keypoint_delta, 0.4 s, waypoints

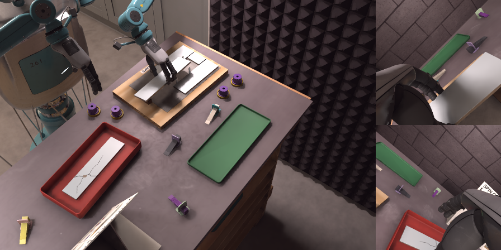R -332 881 871, 0 100 0, 69 0 -72, 96, tips 15 -12 123, 21 106 124, 4 106 125. L -124 1051 1040, 14 99 -10, -76 17 62, 53, tips 15 -13 125, 24 -81 126, 6 -81 125. Base. Camera 1130, -3 79 62, 100 3 0

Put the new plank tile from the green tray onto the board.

R500500500 L494512504520498484497498503t502479497i499510499m500510498
